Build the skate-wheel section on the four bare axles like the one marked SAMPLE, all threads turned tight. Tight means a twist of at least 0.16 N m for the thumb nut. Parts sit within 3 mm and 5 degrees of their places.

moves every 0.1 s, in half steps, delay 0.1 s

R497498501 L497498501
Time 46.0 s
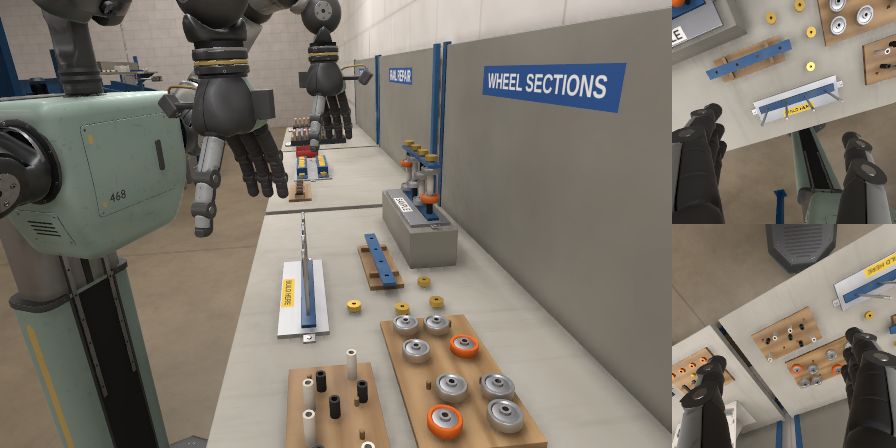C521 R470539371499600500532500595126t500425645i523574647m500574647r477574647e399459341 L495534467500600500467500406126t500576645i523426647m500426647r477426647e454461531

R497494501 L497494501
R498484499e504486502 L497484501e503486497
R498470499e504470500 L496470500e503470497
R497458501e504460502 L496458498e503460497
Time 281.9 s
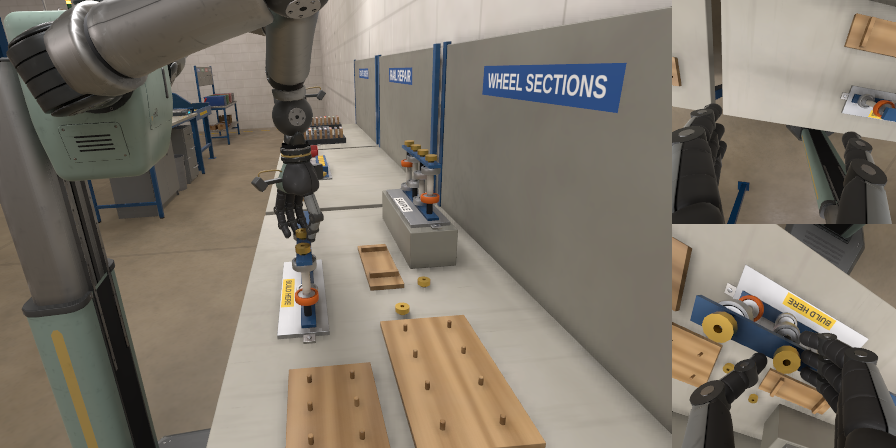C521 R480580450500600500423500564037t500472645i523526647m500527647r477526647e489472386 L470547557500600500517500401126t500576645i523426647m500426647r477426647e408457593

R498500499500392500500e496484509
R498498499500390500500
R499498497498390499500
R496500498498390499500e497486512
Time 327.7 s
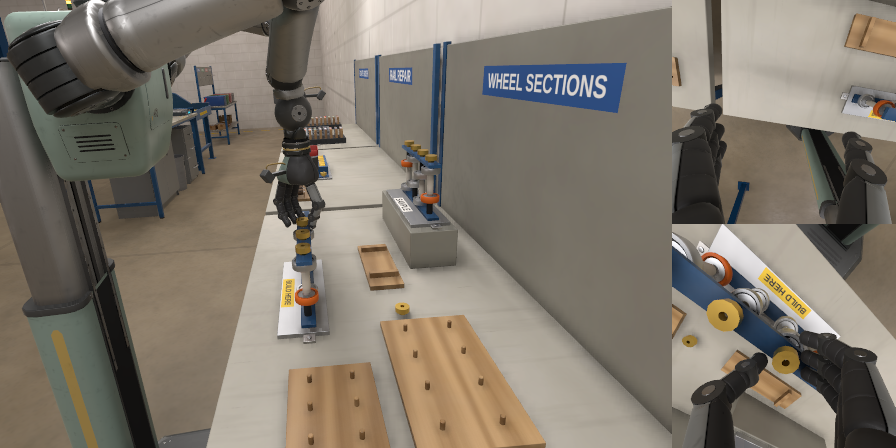C521 R479580469500600500411500546036t500472645i523526647m500526647r477526646e489468407 L470547557500600500517500401126t500576645i523426647m500426647r477426647e408457593

R499498497500386500500
R498498499500388500500e489476515
R496500498500386500500
R496498498498384499500
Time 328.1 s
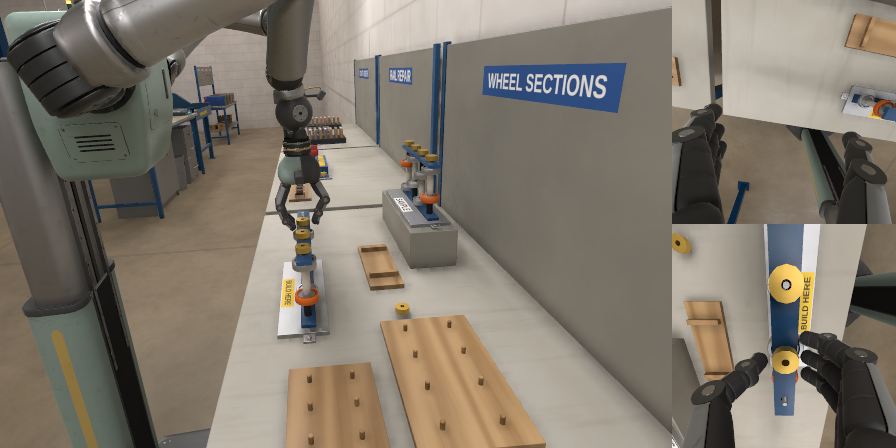C521 R479580470500600500407500464036t500472645i523526647m500526647r477526646e487462410 L470546557500600500517500401126t500576645i523426647m500426647r477426647e408457593

R496498498500384500500e486476518
R498498499500386500500
R496498498500386500500
R497500497500386500500e484478517
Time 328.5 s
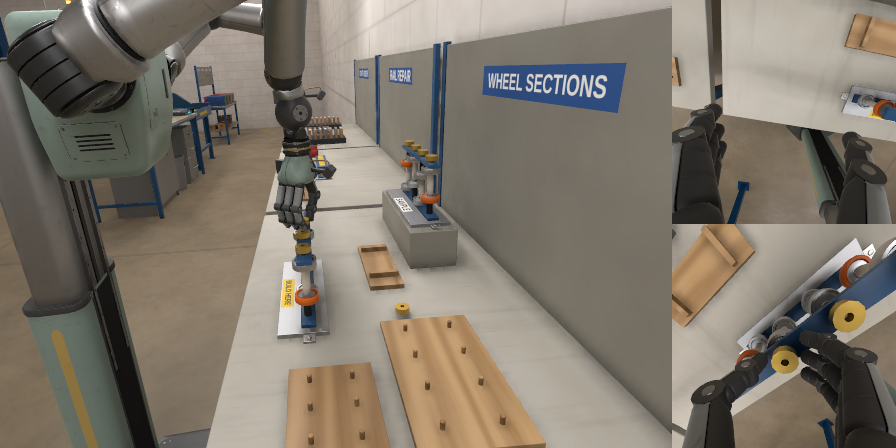C521 R478580470500600500468500405036t500472645i523526647m500526647r477526646e484457414 L470547557500600500517500401126t500576645i523426647m500426647r477426647e408457593

R499500497500388500500
R496498498500386500500
R496498498500386500500
R497498497501386498500e497494503
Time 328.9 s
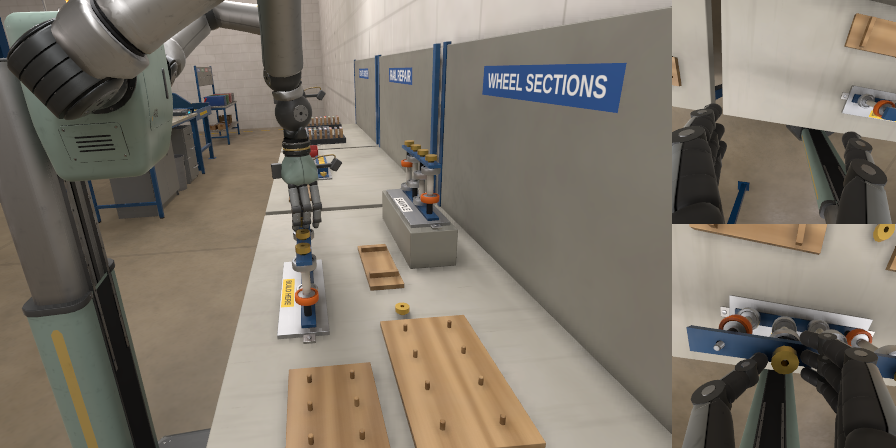C521 R478580470499600500551500414036t500472645i523526647m500526647r477526646e481452418 L470547557500600500517500401126t500576645i523426647m500426647r477426647e408457593

R497498497501386498500
R498500495498386499500
R498500495498394499500
R497498497500432500500
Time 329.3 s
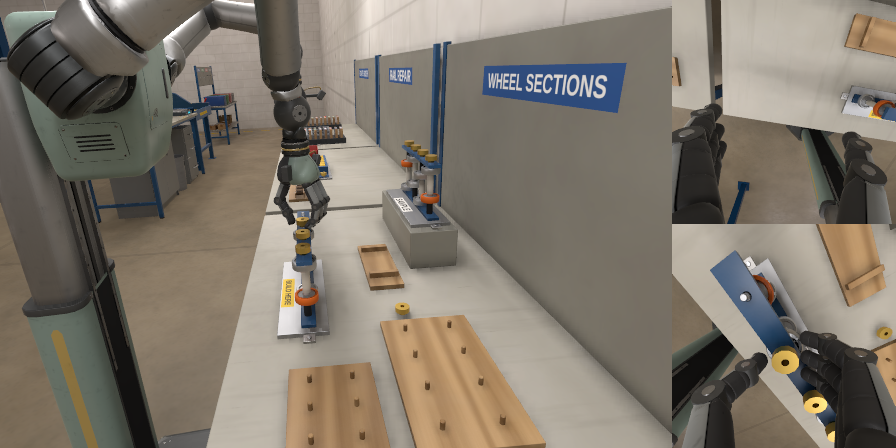C521 R478580469500600500598500482036t500472645i523526647m500526647r477526646e479450420 L470547557500600500517500401126t500576645i523426647m500426647r477426647e408457593

hold
R499498497500498500500
hold
Rt500502500i500498500m500497500r500499500
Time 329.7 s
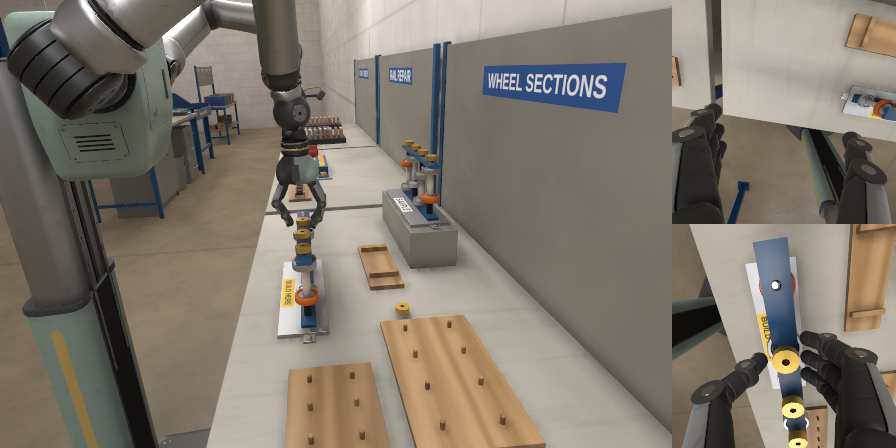C521 R478580469500600500600500502036t500472645i523526647m500526647r477526646e478449420 L470547557500600500517500401126t500576645i523426647m500426647r477426647e408457593

R497500497500502500500t500505500i500494500m500494500r500495500
Rt500509500i500491500m500491500r500492500
R498498499500504500500t500511500i500489500m500494500r500489500
R498498499500510500500t500505500i500494500m500500499r500495500
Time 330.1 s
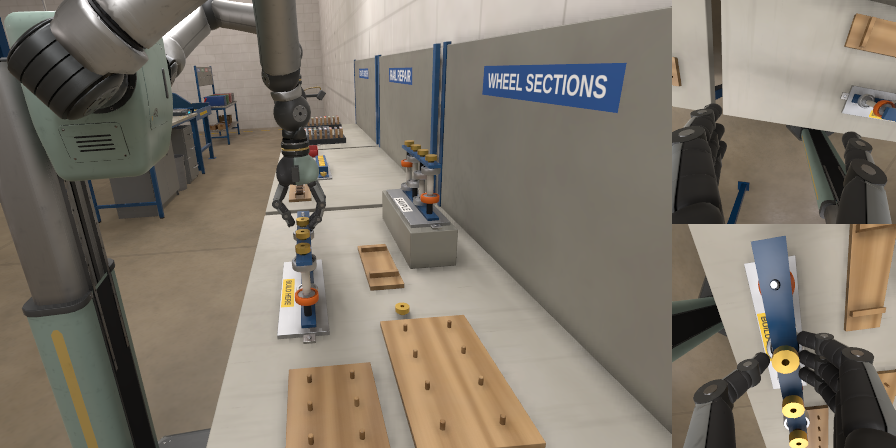C521 R478580469500600500600500501027t500478645i523520647m500522648r477521647e478449420 L470547557500600500517500401126t500576645i523426647m500426647r477426647e408457593

R496500498500534500500t500500499i500495500r500495500
R498500499502566501500t500507497i500497499m500493498r500498499
R501498498503592499500t500519492i500492496m500485496r500492497
R501498498501606498500t500530485i500486493m500478493r500487494e514520486
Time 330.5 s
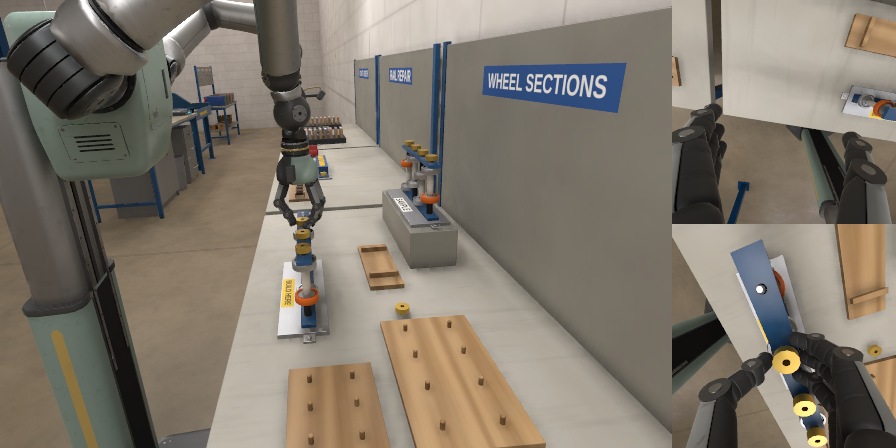C521 R478580470500600500594501466026t500480645i523513646m500523647r477515646e481452417 L470547557500600500517500401126t500576645i523426647m500426647r477426647e408457593

R501498498500610500500t500532483i500486494m500478492r500486494
R502498496500614500500i500491496m500476492
R505498493500616500500i500496499m500474491e515522485
R504498491502614501500t500527485m500472490r500499500e513518484
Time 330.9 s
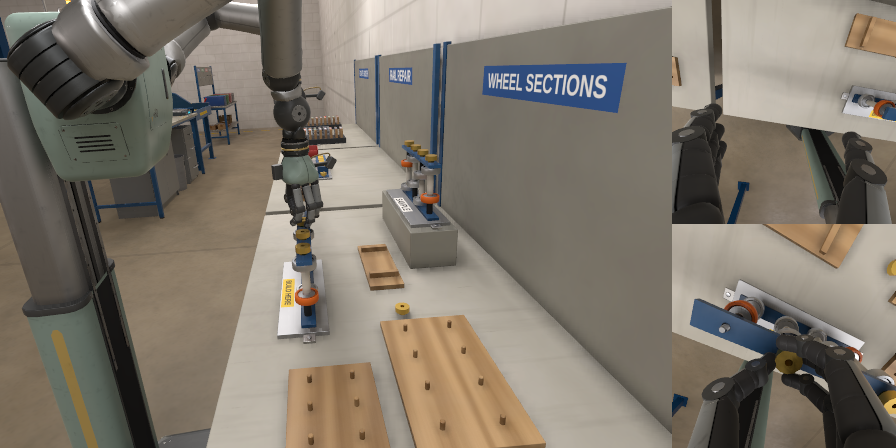C521 R478580471500600500537500407022t500485644i523500640m500525648r477501640e484457414 L470547557500600500517500401126t500576645i523426647m500426647r477426647e408457593

R502498490503612499500t500525487i500500501m500473491
R500498489501614498500t500524488i500501501r500501501
R500498489500614500500t500523488i500502501m500474491r500502501
R497498490502614501500t500522489m500475492r500502501e511524483
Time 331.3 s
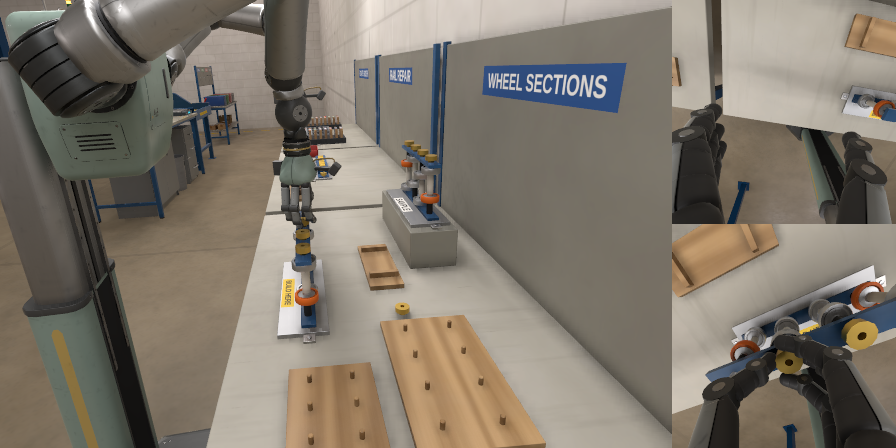C521 R479580471500600500454500411022t500484644i523500641m500524648r477501641e487462411 L470547557500600500517500401126t500576645i523426647m500426647r477426647e408457593

R497498490502612501500t500521490i500502501m500476492r500503501e511524485
R495498491502612501500t500520490i500502501r500502501e511524485
R495498491501612498500t500520491m500477493e510522487
R494498493501614498500e510522487
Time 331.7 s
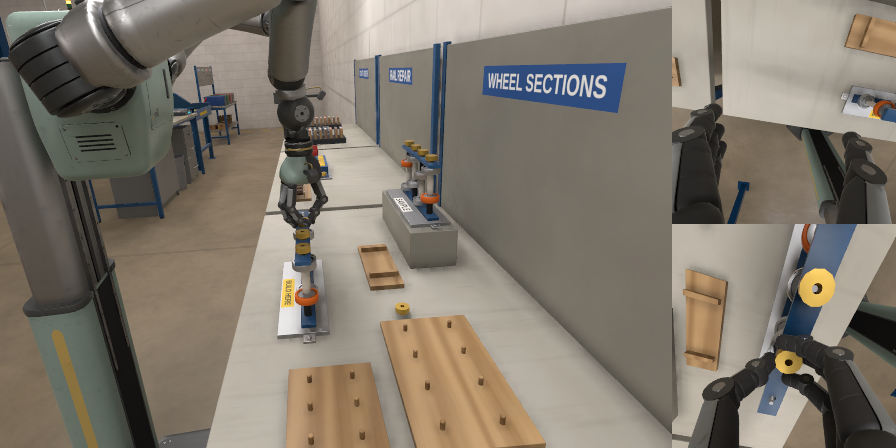C521 R480580470500600500403500476023t500484644i523502642m500524648r477503642e489467408 L470547557500600500517500401126t500576645i523426647m500426647r477426647e408457593

R494498493500612500500e509524489
R493498495502612501500e508524490
R493498497503614499500m500476492e508524490
R494500500501614498500m500475492r500498499e509526495
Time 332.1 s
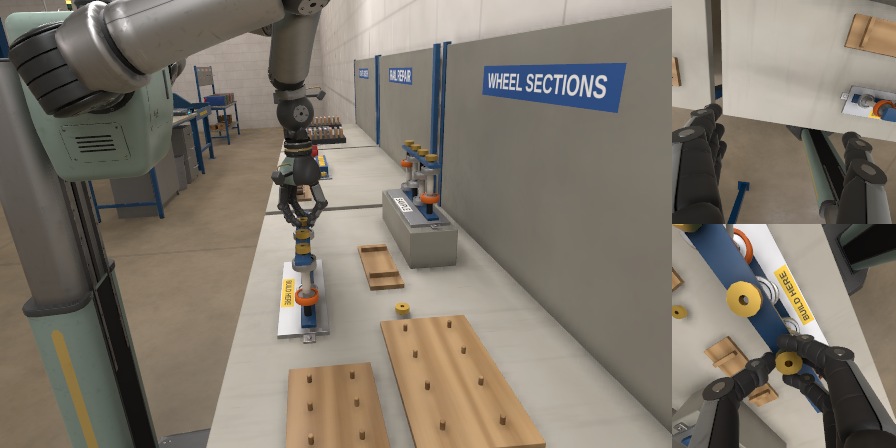C521 R479580469500600500418500557022t500485644i523502642m500524648r477504642e491472405 L470546556500600500517500401126t500576645i523426647m500426647r477426647e408457593

R494500500500616500500t500518492m500477493r500500501
R494500500502614501500t500517493i500501501m500479494e505520493
R492500499502614501500m500476492r500501501
R493500501501606498500t500516493m500479493r500501500
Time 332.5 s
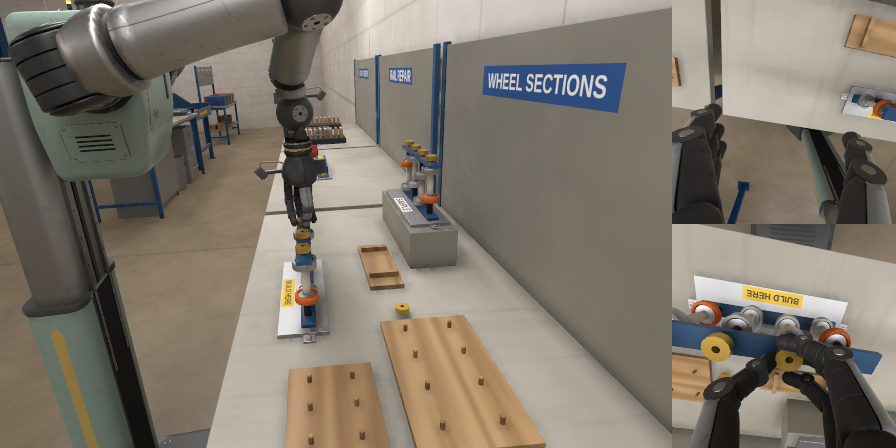C521 R479580468500600500489500599022t500485644i523502642m500524648r477504643e492477403 L470547557500600500517500401126t500576645i523426647m500426647r477426647e408457593

R495500502500568500500t500513494i500503501m500481494r500502500
R499500502500526500500t500512495i500503501m500482495r500503501
Rm500480494
Rm500478493
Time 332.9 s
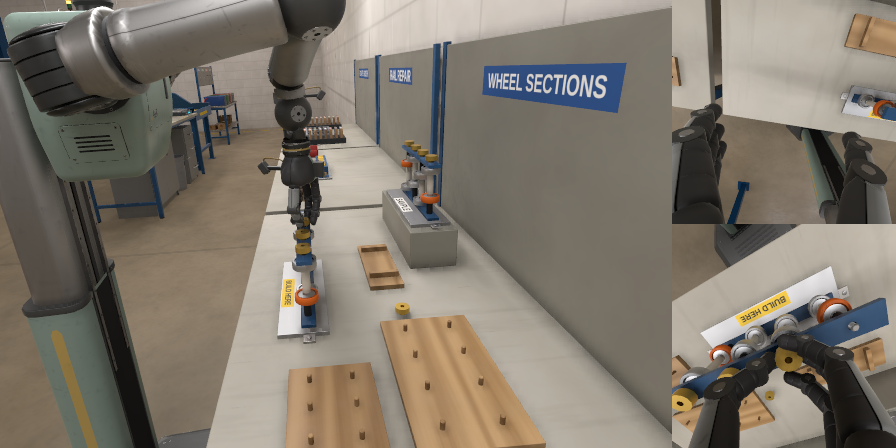C521 R478580468500600500529500596024t500484645i523503642m500525648r477506643e493479403 L470547556500600500517500401126t500576645i523426647m500426647r477426647e408457593

Rt500513495
Rt500508497i500501501m500486497
Rt500501500i500501500m500498500
R497498503t500499500m500501500
Rr500501500
R497498501t500500499i500503501m500501500r500502500
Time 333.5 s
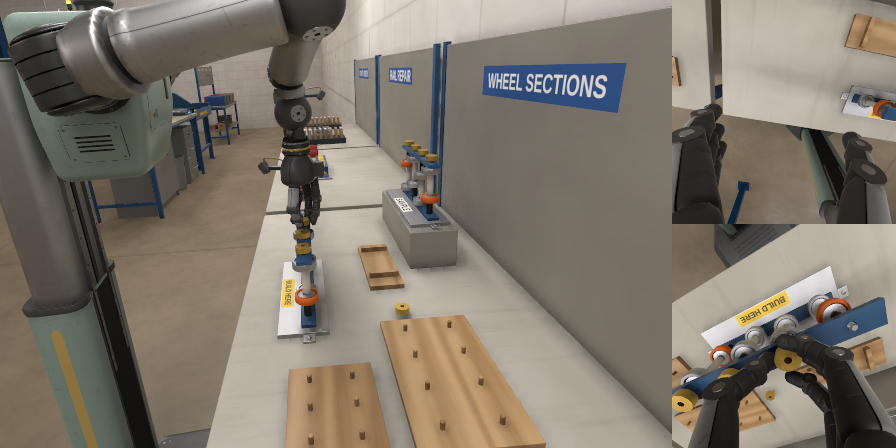C521 R478580469500600500530500595027t500481645i523502642m500526648r477507644e493479403 L470547557500600500517500401126t500576645i523426647m500426647r477426647e408457593

R497496501t500500499m500501500
R500482500t500497499i500507501m500504500r500505500e496478498
R506454496t500493499i500518502m500506499r500512501e486442492
R522444488500492500500t500489499i500522502m500507498r500516502e483440482
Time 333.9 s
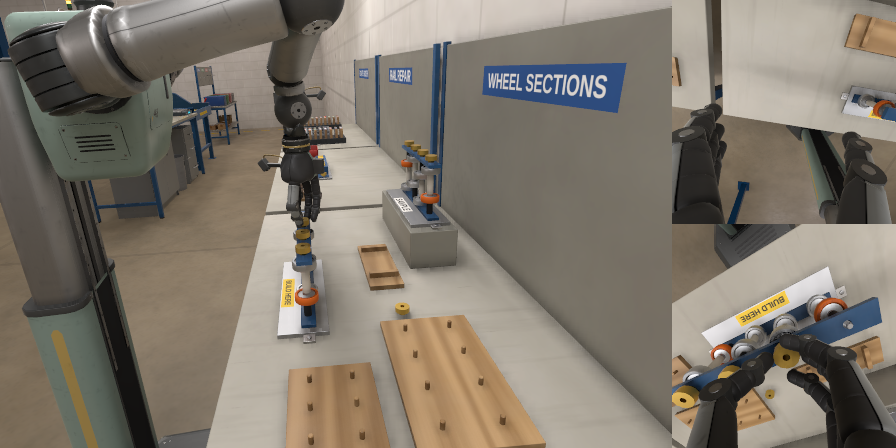C521 R479576469500600500530500596033t500478645i523509643m500529648r477512644e491473403 L470547557500600500517500401126t500576645i523426647m500426647r477426647e408457593

R554466473500474500500t500488500i500522503m500508499r500518503e489466463
R581498462500458500500t500488500i500517502m500510499r500516502
R587524456500446500500i500511502m500507500r500512501
R586540453500436500500m500503499
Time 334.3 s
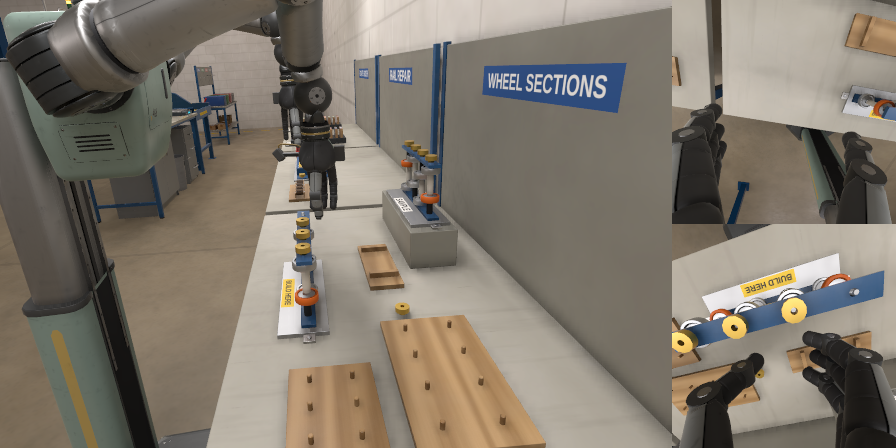C521 R494574462500600500501500600055t500466645i523532646m500539647r477531647e490469395 L470547557500600500517500401126t500576645i523426647m500426647r477426647e408457593

R582550454500424500500i500503500m500499500
R577554456498418499500m500498500
R571560453499416497500m500497500
R567562452501418498500
